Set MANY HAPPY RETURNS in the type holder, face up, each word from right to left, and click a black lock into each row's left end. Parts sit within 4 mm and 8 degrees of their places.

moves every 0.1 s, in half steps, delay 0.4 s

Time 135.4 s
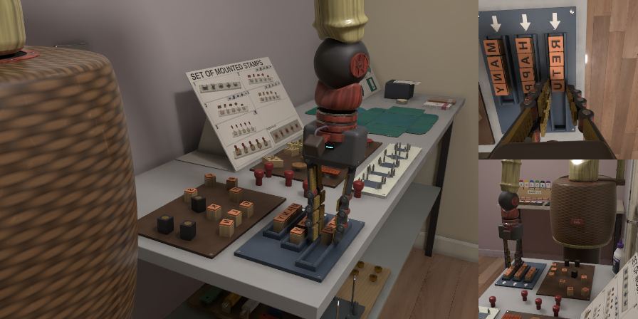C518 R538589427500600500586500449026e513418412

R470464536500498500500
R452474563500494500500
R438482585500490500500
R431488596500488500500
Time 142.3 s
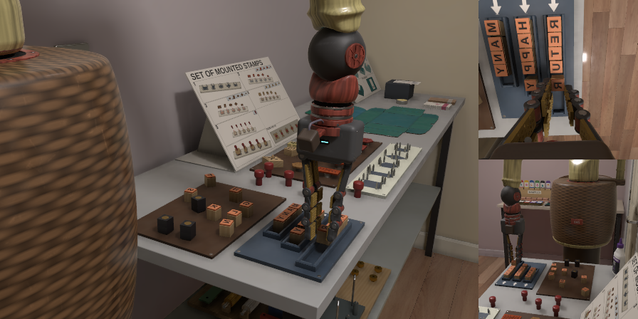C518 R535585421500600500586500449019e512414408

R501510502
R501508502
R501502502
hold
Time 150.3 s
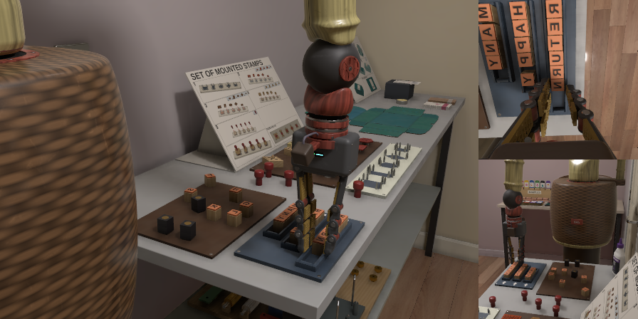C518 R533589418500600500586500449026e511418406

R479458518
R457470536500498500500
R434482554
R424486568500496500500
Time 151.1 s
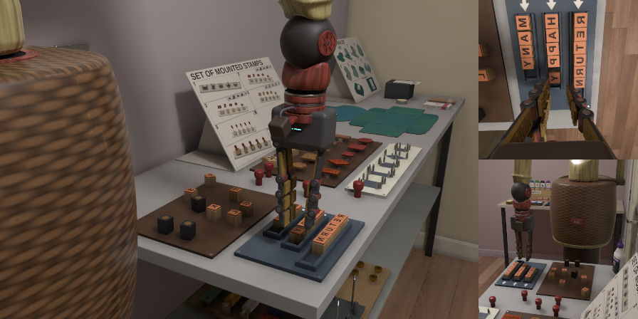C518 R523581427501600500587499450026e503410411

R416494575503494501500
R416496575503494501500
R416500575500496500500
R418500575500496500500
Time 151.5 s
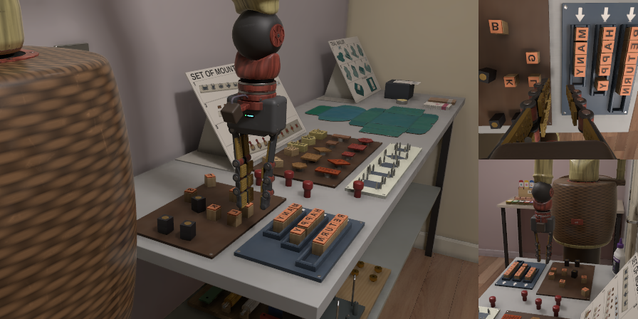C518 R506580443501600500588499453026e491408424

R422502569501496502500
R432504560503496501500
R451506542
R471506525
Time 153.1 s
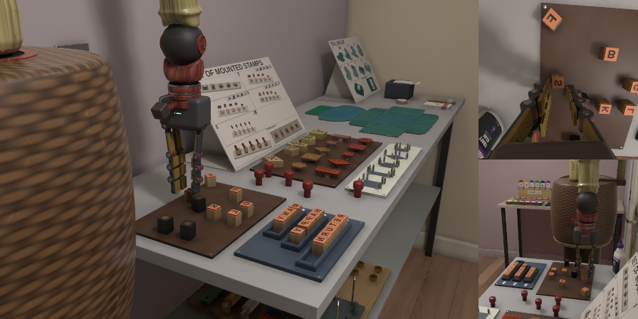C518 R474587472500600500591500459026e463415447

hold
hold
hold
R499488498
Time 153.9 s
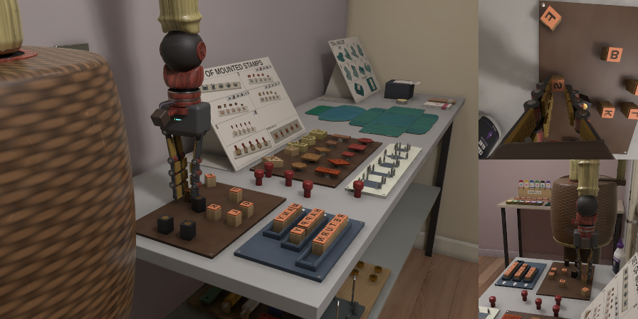C518 R474589472501600501591500458019e464418448

R544470451
R568482428499502503500
R581488415498506501500
R584492407500506500500
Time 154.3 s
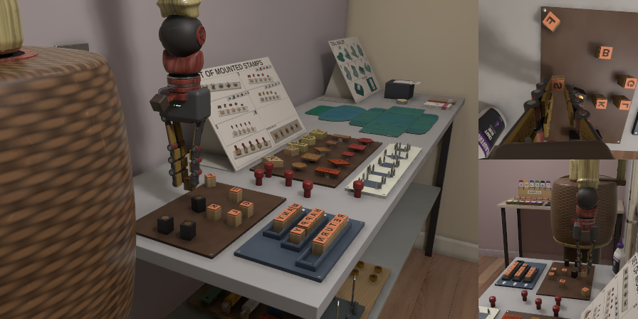C518 R475581471501600501591500458019e463412445

R583494404499506498500
R584496406
R584498407497504499500
R584500407498506501500
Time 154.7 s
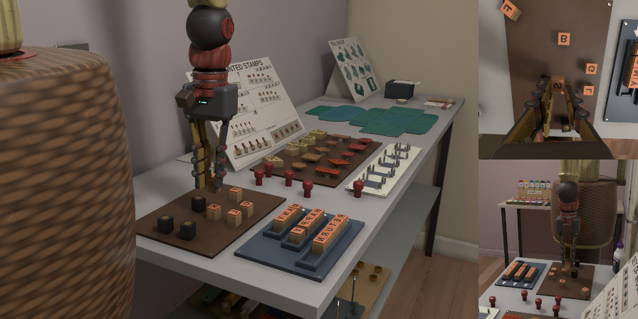C518 R489578456500600501590500456019e474407436

R584502407500506500500
R584504407499504498500
R579506411499504498500
R568512426
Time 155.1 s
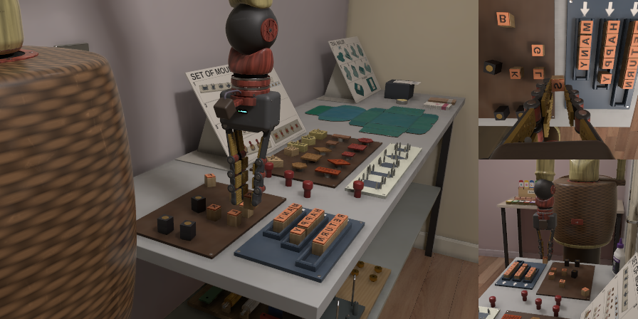C518 R507578436500600500588500453019e489406423

R551516444497502499500
R526524470497502499500
R507526491
R497518499
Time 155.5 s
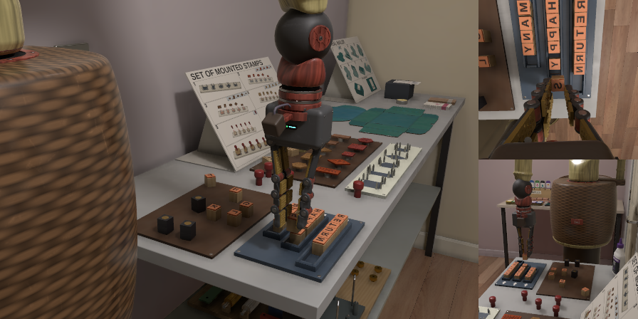C518 R525579418500600501586501450019e503407407

hold
hold
hold
hold
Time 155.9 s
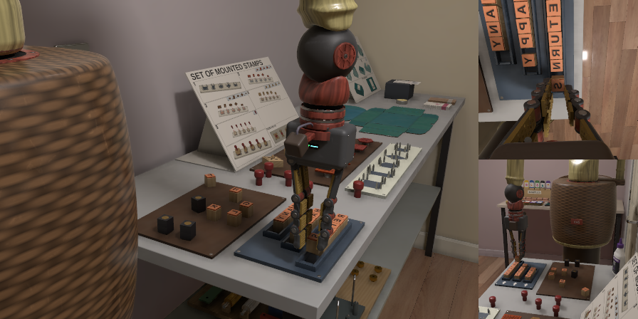C518 R530585412500600500586500449019e509413402

R498498501
R497498503
R495498504
hold
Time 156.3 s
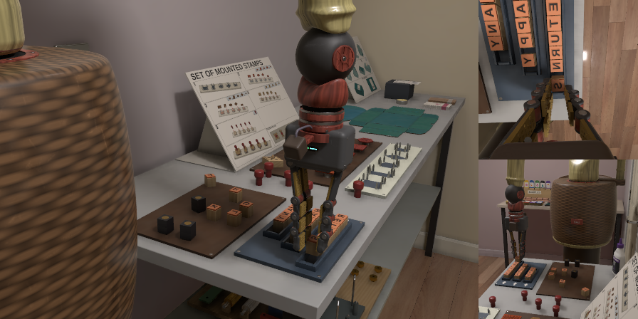C518 R530585412500600500586500449019e509413402

hold
hold
R500502500
R501506504502500499500
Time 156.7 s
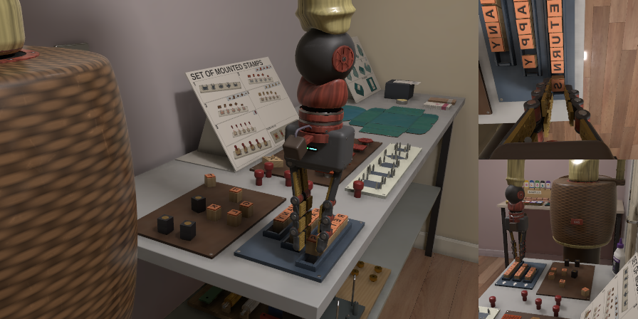C518 R530585413500600500586500449019e509414402

R499510504
R499510503
R499508503
R499506504
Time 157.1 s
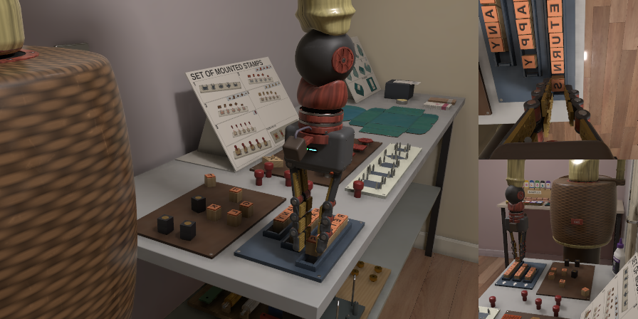C518 R530586413500600500586500449019e509414402

R499502503
hold
hold
R497498499500500500510
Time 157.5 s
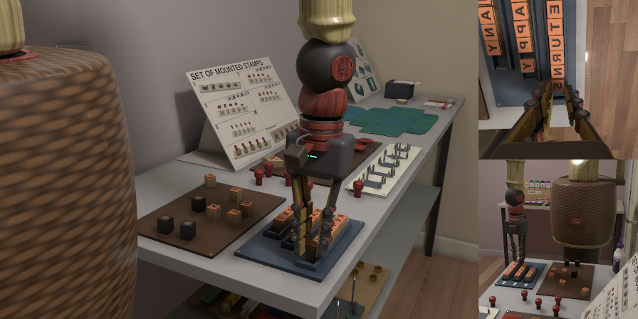C518 R530588414500600501586500449019e510416403

R497498499500500500507
hold
hold
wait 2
R497486499
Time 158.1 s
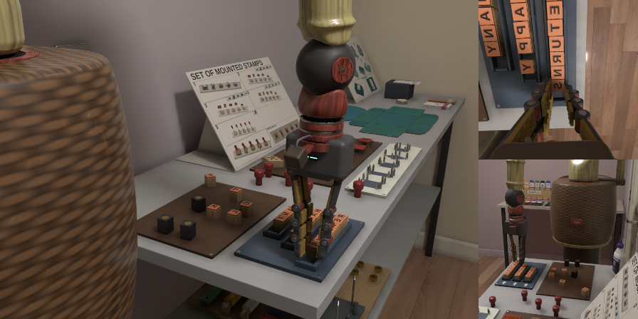C518 R530589414500600501586500449019e510417403

R497468499
R485458505
R460462514
R429472522500498500500
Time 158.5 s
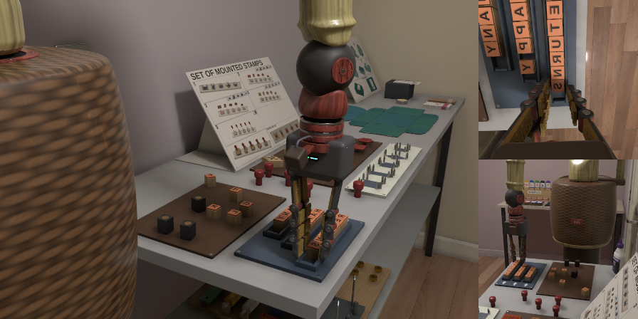C518 R530589414500600501586500449026e510417403

R409480531
R396486536500498500500
R392490537500498500500
R392492535500496500500
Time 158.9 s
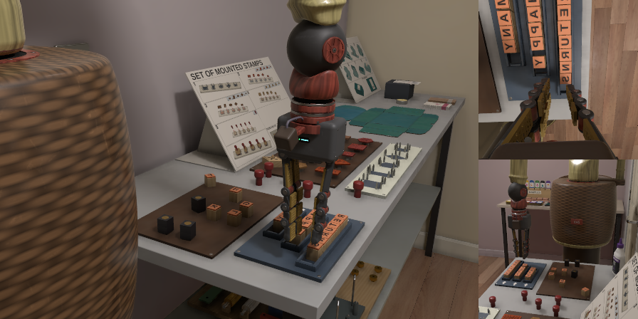C518 R525582416500600501586500449026e506411404

R392494535
R392496537501498502500
R392496537501498502500
R396498536
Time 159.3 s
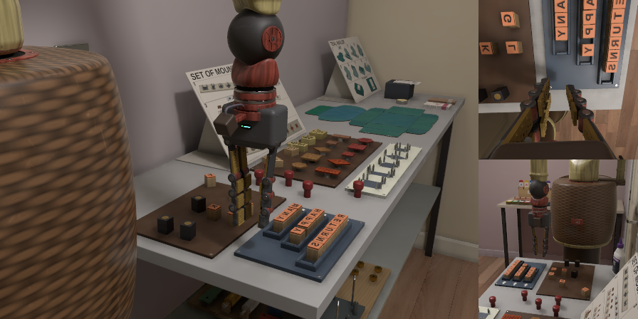C518 R504580423501600501587499450026e495407414

R404502535501498502500
R426504530501498502500
R450506519501498502500
R474504511
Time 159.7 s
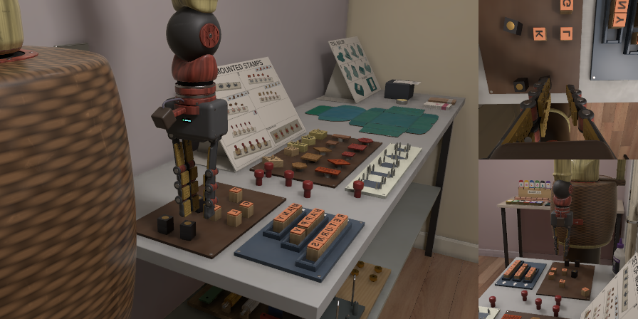C518 R481579431501600500588499452026e477406423

R493500504
hold
hold
hold
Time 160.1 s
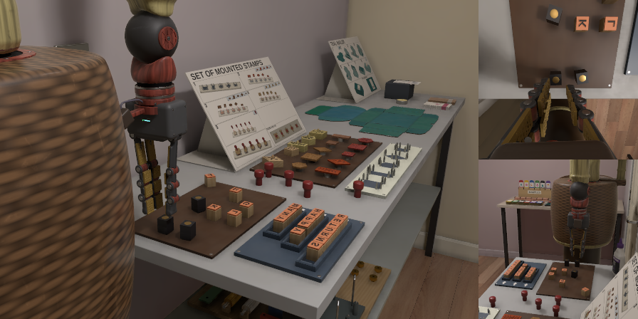C518 R466581436502600500588499453026e463408429

hold
hold
R501498496
hold
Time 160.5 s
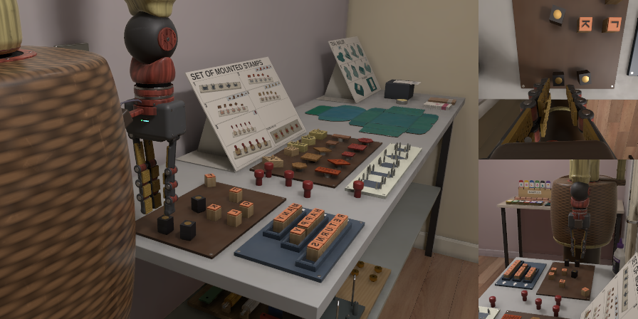C518 R466581437501600500588499453026e461408427

R502496495
hold
hold
R499510496
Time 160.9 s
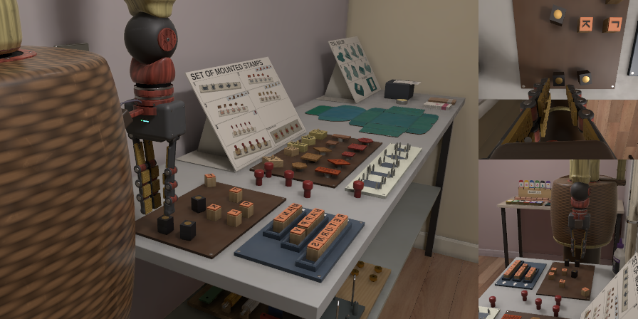C518 R466582437501600500588499453026e461408427

R499524496
R499530496
R501528497501502502483
R501520497
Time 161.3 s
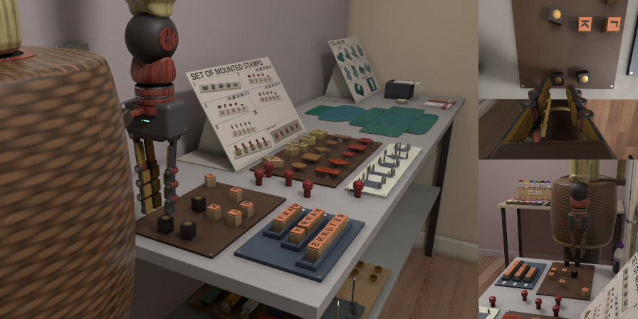C518 R466581437501600501588500453026e461408426

R501510497502500499500
R499502498
hold
hold
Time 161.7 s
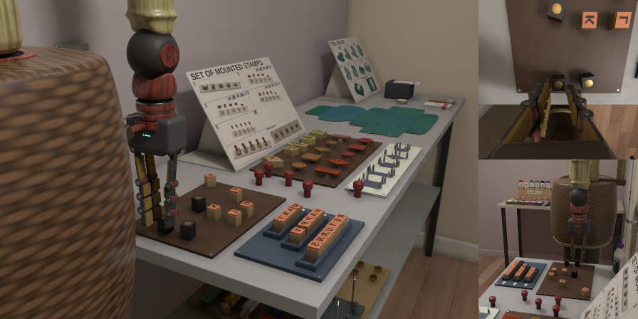C518 R466588437500600500588500453026e460414426

R501498496
hold
hold
hold
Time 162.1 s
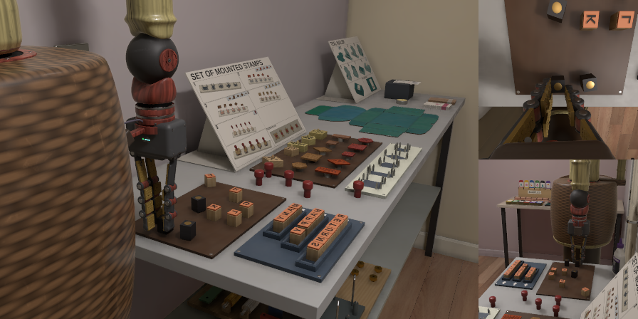C518 R466589437501600501588500453020e460416425

R499488498
R499476498
R501460497
R506452498
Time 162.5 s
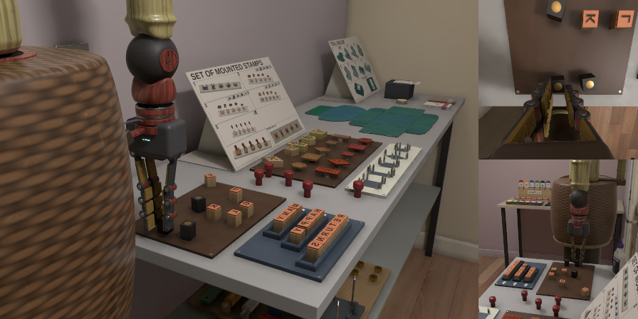C518 R466589436501600501588500453019e460416425

R528456495
R556470491498502501500
R586482492
R604490489500502500500
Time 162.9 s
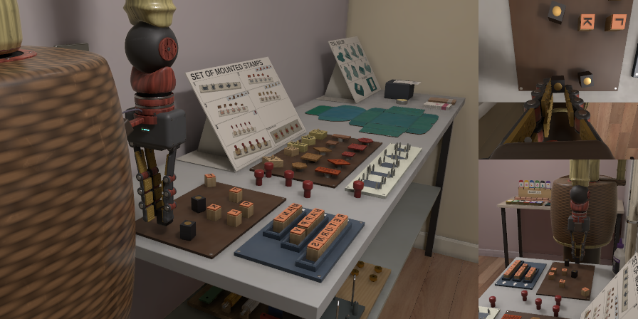C518 R466583437501600501588500453019e460412424

R612496487500504500500
R613500484
R611504483
R605506487499502498500
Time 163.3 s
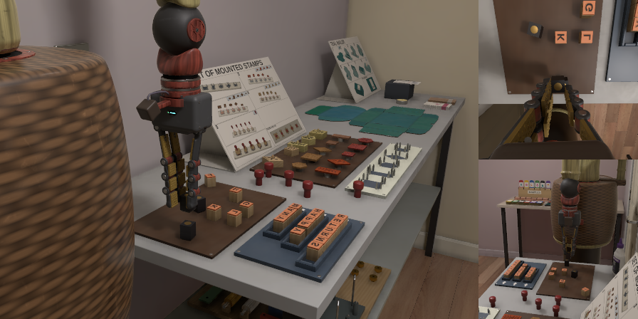C518 R480578436500600500588500452019e469405423

R588512491499504498500
R565520492
R537526496
R510528499
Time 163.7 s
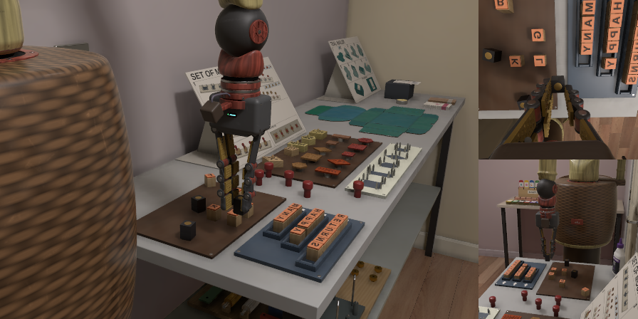C518 R503578433499600501587501451019e485406418

R497518499
hold
hold
hold
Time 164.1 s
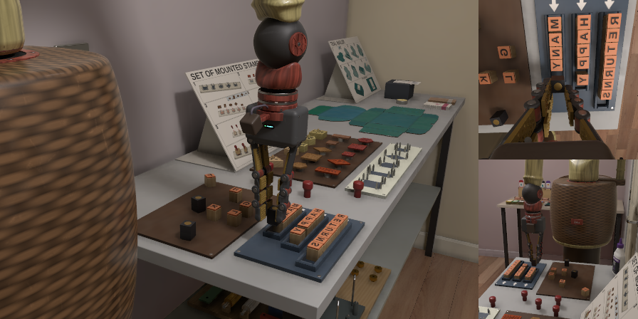C518 R516583432500600500586500449019e494411415

hold
hold
R498496501
hold
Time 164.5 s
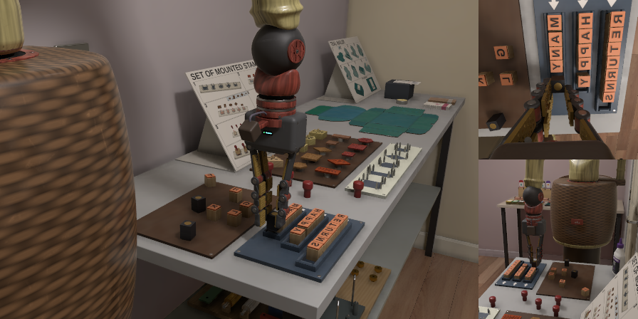C518 R515585432500600500586500449019e495414416

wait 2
R500498506
R504500511
R503504509
R501506502
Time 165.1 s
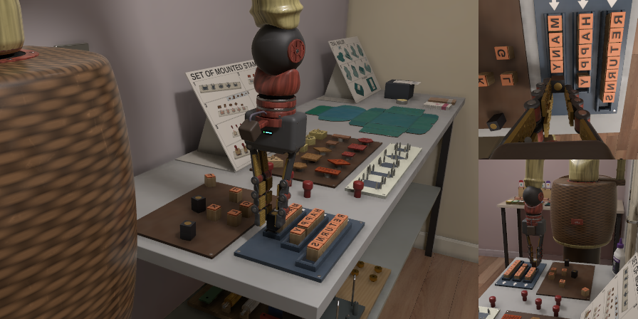C518 R515585432500600500586500449019e495414416

R497506499
R497506497
R497506497
R499506498
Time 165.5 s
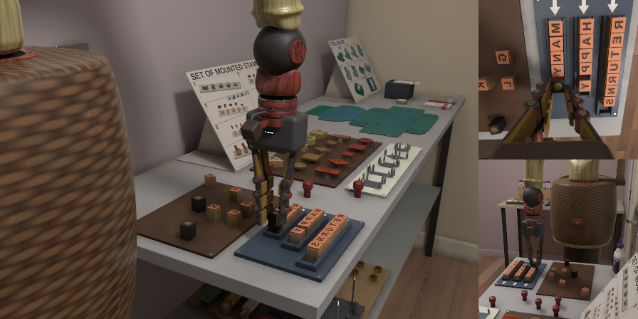C518 R516585434500600500586500449019e495415417

R497508497
R497508497
R494508496
R494512496
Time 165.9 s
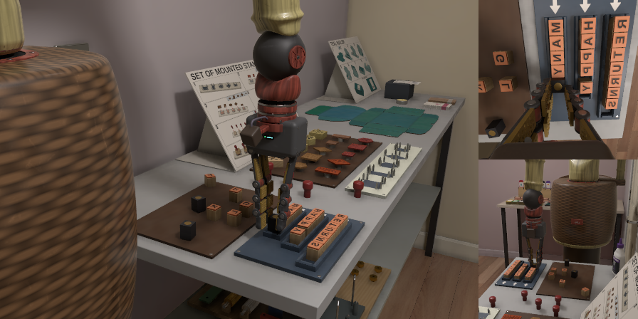C518 R516587434500600500586500449019e496416417

R494516494
R492520494
R492522494
hold
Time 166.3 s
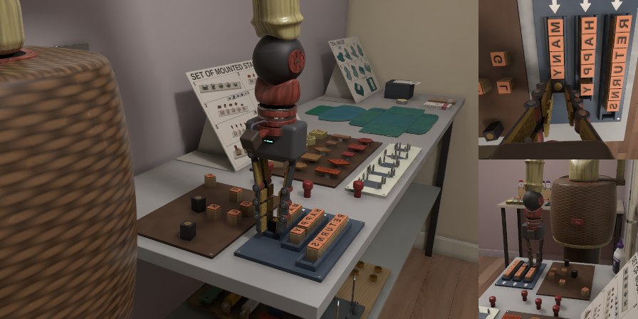C518 R516589434501600501586500449019e496418418

hold
R494516494
R494510496
R495500498
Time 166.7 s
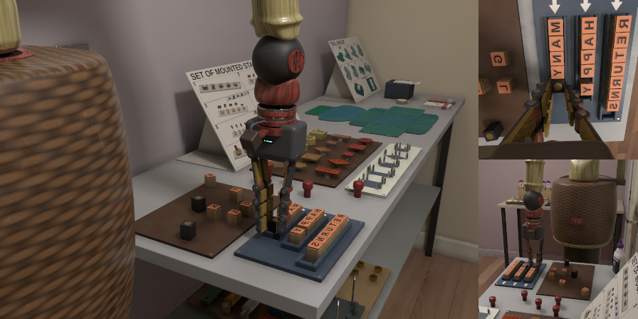C518 R516589434501600501586500449019e496418418

R497494497
R497492497
hold
hold
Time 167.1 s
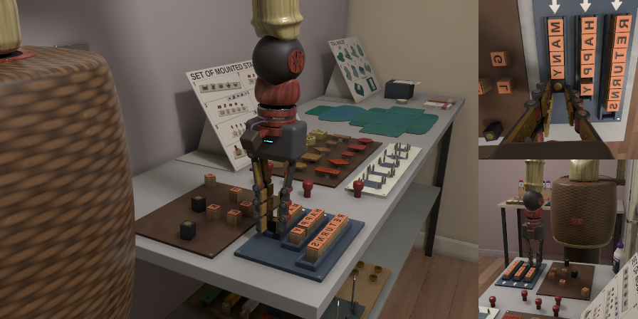C518 R516589434501600501586500449019e496418418

hold
R497494499500500500510
R497494499500500500507
hold
